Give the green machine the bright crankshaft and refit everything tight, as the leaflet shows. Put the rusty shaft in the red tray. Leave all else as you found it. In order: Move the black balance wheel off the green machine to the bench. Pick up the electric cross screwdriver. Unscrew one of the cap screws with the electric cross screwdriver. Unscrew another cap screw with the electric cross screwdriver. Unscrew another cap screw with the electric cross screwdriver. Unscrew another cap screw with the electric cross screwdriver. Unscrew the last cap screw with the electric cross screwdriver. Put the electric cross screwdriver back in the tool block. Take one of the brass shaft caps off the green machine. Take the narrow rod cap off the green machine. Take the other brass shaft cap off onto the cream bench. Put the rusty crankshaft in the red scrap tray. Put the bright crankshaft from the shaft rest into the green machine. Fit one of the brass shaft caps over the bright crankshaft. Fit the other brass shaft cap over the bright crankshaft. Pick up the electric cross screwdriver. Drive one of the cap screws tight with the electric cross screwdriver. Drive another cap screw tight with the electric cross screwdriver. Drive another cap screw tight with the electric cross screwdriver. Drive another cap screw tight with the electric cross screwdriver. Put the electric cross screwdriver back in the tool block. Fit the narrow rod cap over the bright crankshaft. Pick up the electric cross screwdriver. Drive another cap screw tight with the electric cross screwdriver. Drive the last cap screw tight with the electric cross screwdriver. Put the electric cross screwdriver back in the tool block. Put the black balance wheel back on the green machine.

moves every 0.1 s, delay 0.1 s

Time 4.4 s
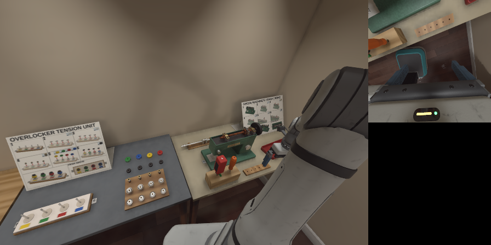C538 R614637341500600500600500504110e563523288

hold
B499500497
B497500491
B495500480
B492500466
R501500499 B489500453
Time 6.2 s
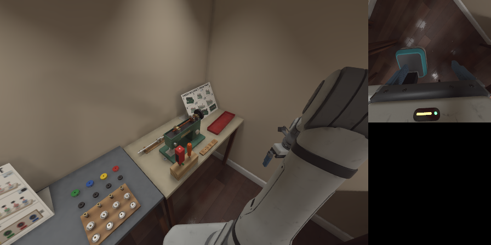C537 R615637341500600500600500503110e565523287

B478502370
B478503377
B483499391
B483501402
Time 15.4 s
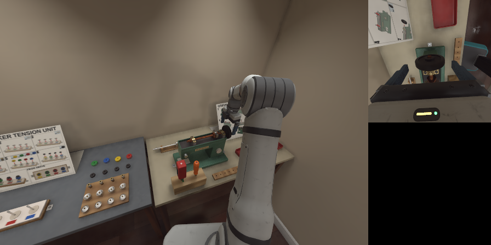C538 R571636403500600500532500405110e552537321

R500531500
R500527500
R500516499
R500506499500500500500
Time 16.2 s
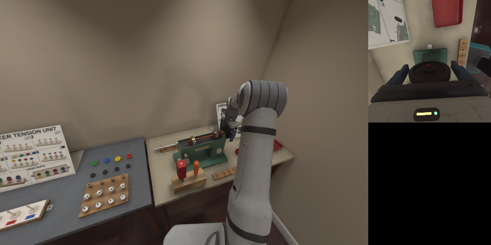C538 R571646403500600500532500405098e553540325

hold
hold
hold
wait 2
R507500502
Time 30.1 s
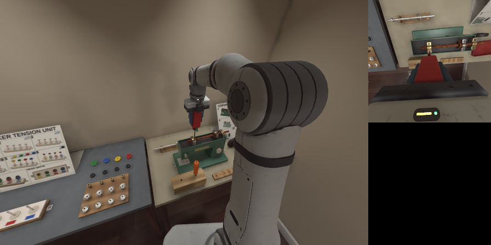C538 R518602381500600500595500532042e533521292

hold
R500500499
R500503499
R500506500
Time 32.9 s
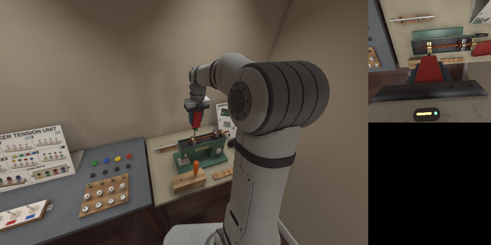C538 R518602381500600501595500532042e534521292

hold
hold
hold
hold
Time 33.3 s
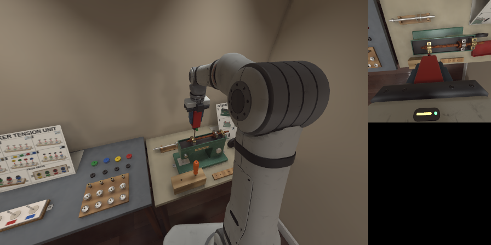C538 R518602381500600501595500532042e534521292

hold
hold
hold
hold
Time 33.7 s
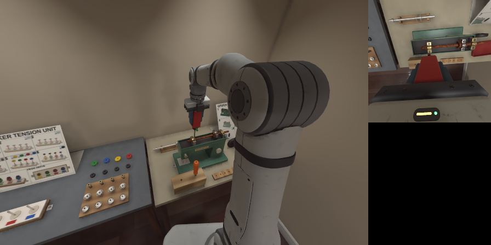C538 R518602381500600501595500532042e534521292

hold
hold
hold
hold
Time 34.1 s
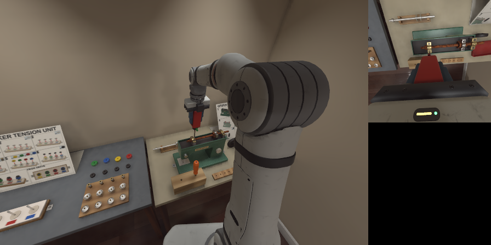C538 R518602381500600501595500532042e534521292

hold
hold
hold
hold
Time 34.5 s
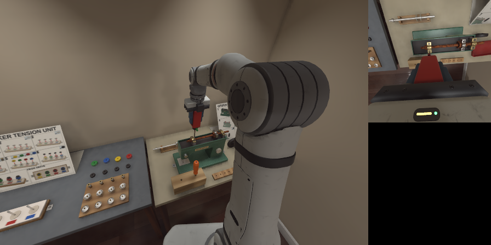C538 R518602381500600501595500532042e534521292

R500500500
R499493502
R496489510
R493490518
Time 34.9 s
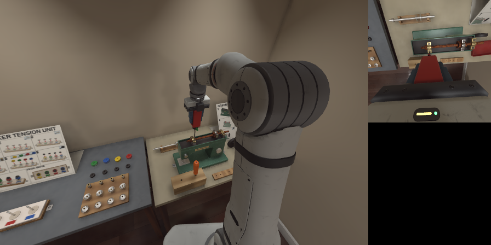C538 R517600382500600501595500532042e533521292

R493499520
R495508517
R497511509
R499512503
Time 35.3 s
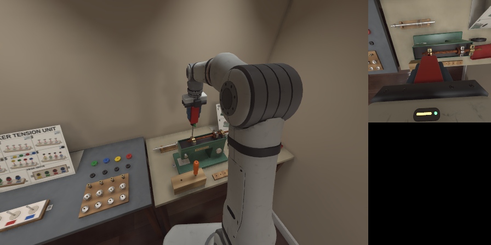C538 R515602389500600500595500532042e532524299

R500507500
R500506500
hold
hold
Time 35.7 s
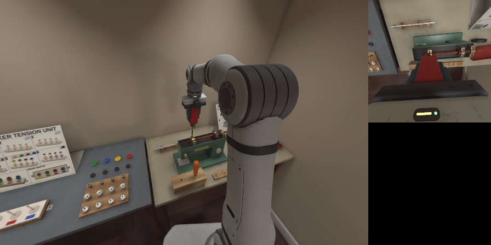C538 R515602389500600500595500532042e532524300

hold
hold
hold
hold
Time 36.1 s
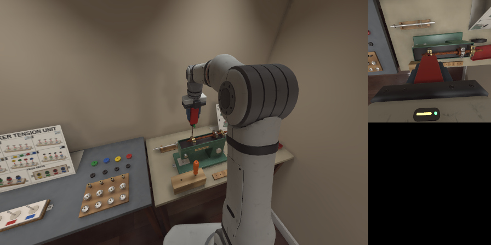C538 R515602389500600501595500532042e532524300

hold
hold
hold
hold
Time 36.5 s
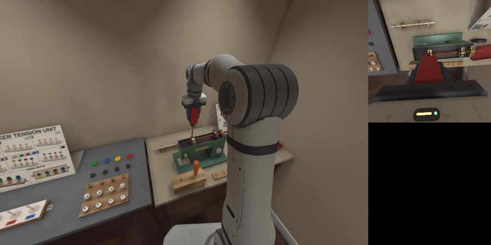C538 R515602389500600501595500532042e532524300

hold
hold
hold
hold
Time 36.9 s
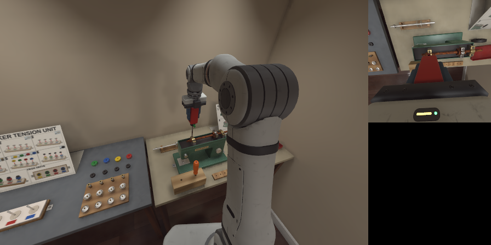C538 R515602389500600501595500532042e532524300

R499507500
hold
hold
R500507501
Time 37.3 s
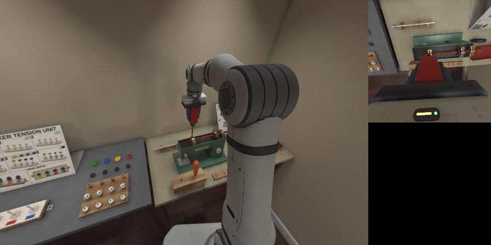C538 R515602389500600501595500532042e532524300

hold
hold
hold
hold
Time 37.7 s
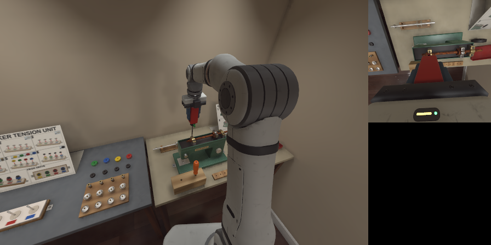C538 R515602389500600501595500532042e532524300

hold
hold
R500507500
hold
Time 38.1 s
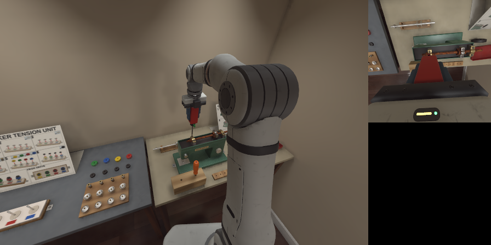C538 R515602389500600501595500532042e532524300

hold
hold
hold
hold
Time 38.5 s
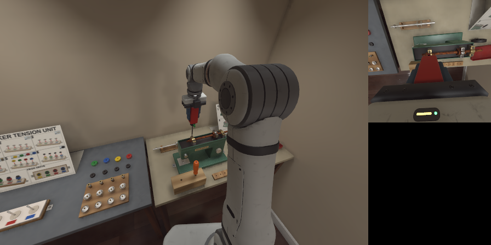C538 R515602389500600501595500532042e532524300

hold
hold
hold
hold
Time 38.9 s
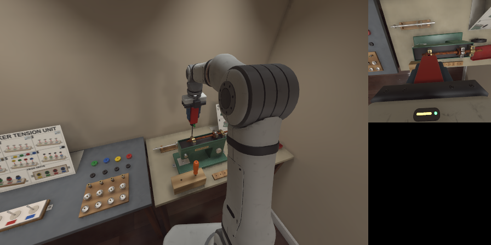C538 R515602389500600501595500532042e532524300

hold
hold
R500500500
R501492501
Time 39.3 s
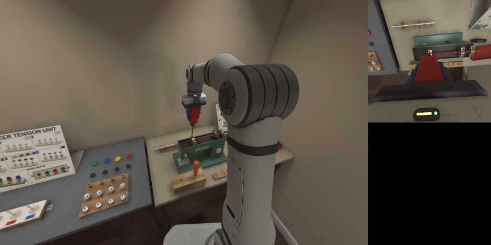C538 R515602389500600501595500532042e532524299

R505484502
R514480503
R532486509
R549494517
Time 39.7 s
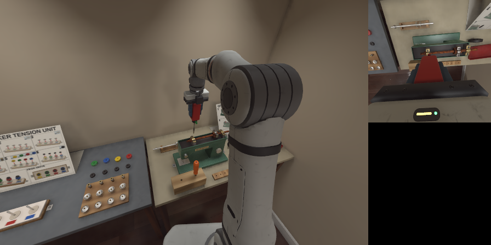C538 R521596391500600501595500532042e534524299

R560499521
R562499521
R553499517
R539499513
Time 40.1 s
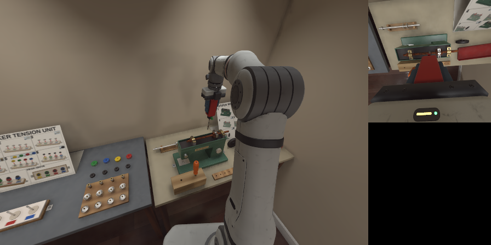C538 R544596399499600500595501532042e541527306

R520499507
R507499502
hold
hold
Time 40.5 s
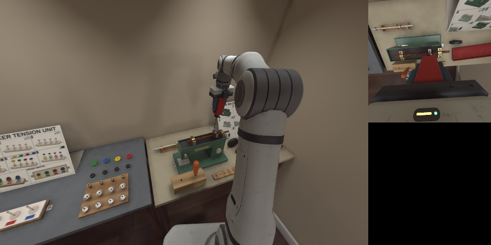C538 R550596401500600500595500532042e542528308

R500503500
R500507500
R500511499
R500512499
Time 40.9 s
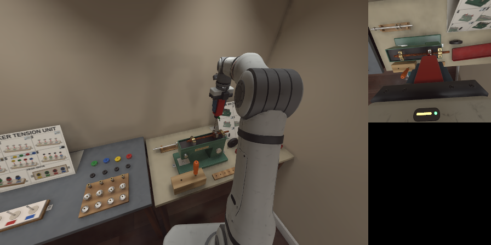C538 R550599401500600500595500532042e542528308

R500508499
hold
R500504501
R500504501499500500500
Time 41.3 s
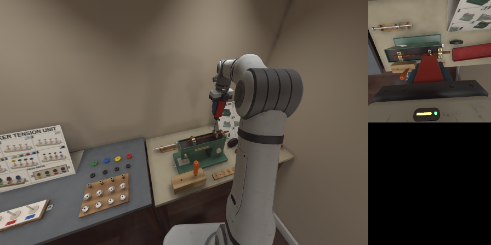C538 R550600401500600501595500532042e542528309

hold
hold
hold
hold
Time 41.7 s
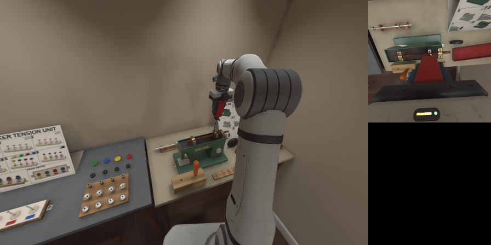C538 R550600401500600500595500532042e542528309

hold
R500506500
hold
R500507500
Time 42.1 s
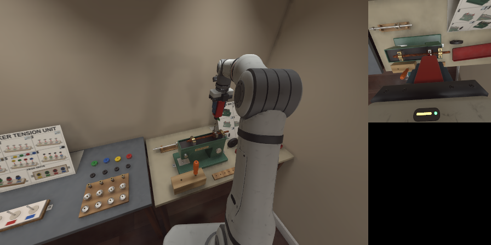C538 R550599401500600501595500532042e542528309

hold
R500508501
hold
hold
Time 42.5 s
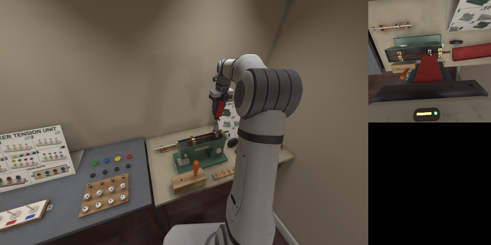C538 R550599401500600501595500532042e542528309

R500508501
hold
hold
R500508500
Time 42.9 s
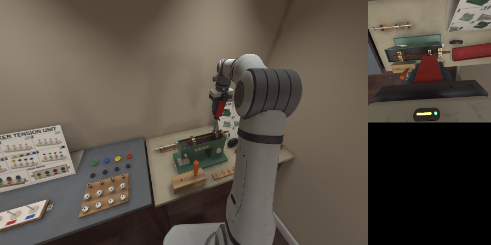C538 R550599401500600500595500532042e542528309

R500508501
hold
R500508501
hold
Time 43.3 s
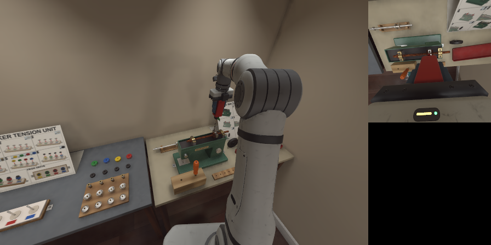C538 R550599401500600501595500532042e542528309

R500508500
hold
hold
hold
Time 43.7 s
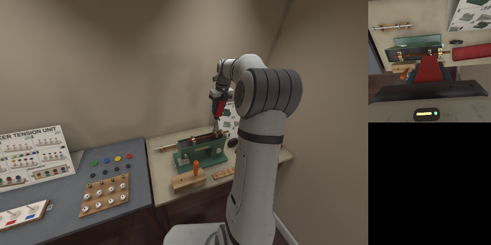C538 R550599401500600501595500532042e542528309

hold
hold
R500508501
hold
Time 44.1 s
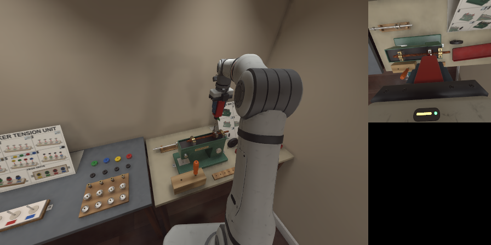C538 R550599401500600501595500532042e542528309

hold
hold
R500507500
hold
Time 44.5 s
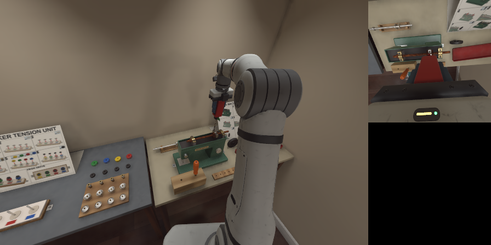C538 R550599401500600500595500532042e542528309

hold
hold
hold
hold
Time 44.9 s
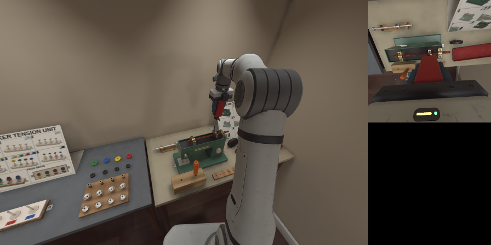C538 R550599401500600501595500532042e542528309

R500500501
R501494499
R503490491
R506489480
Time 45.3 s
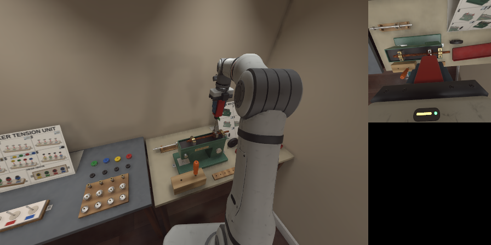C538 R550598399500600500595500532042e543527307

R507497478
R506506483
R503512492
R501512497
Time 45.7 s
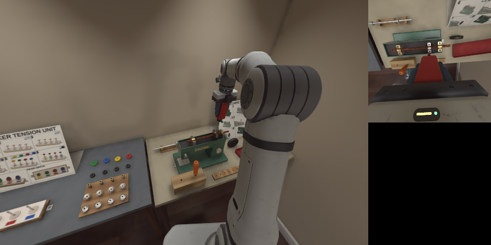C538 R552599393500600500595500532042e543525301

R500508499
hold
hold
hold
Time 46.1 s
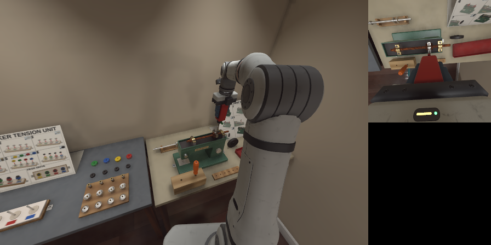C538 R552600393500600501595500532042e543525302

hold
hold
hold
hold
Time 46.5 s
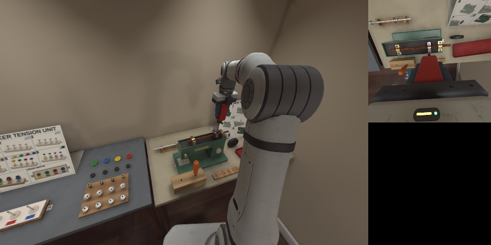C538 R552600393500600501595500532042e543525302

R500507501
hold
hold
hold
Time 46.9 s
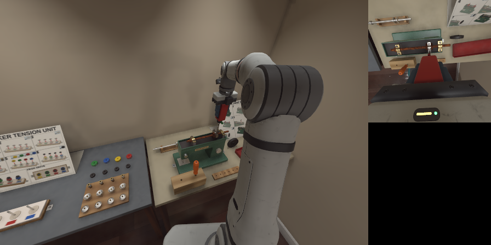C538 R552600393500600500595500532042e543525302

hold
hold
R500507501
hold
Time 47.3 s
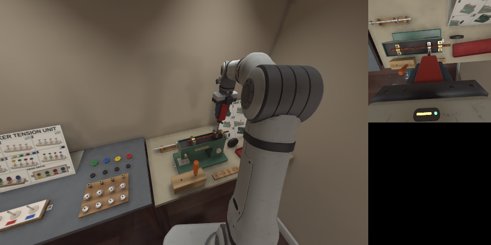C538 R552599393500600500595500532042e543525302

hold
hold
hold
hold
